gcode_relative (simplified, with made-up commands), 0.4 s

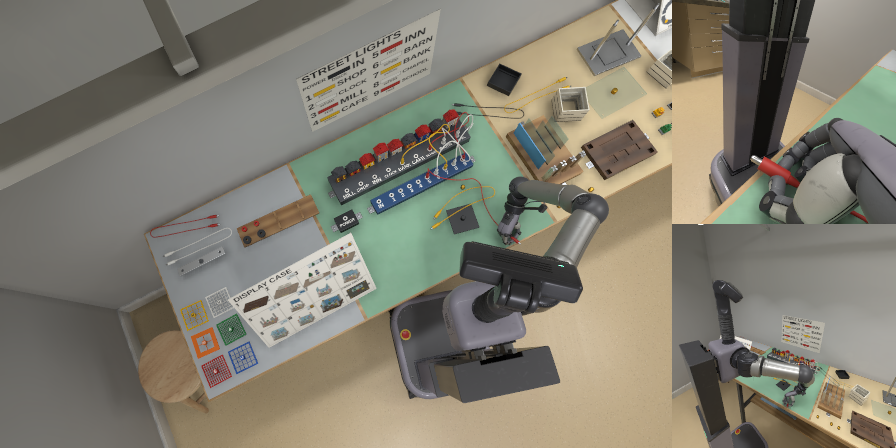R 279 -261 -2, -51 -28 -82, -48 88 0, 0, tips 15 29 89, 16 46 91, 6 37 58, -9 34 53. Base. Camera -15 272 1687, 28 3 -96, -20 -98 -9

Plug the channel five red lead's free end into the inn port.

G91 G1 X0.0 Y1.0 Z30.9 A0.0 B0.0 C0.0 S0.3
M100 (thumb) -1.3 -7.6 6.6
M100 (index) -2.0 6.2 7.8
M100 (middle) 0.1 0.1 -3.1
M100 (ring) -0.3 0.6 -2.5
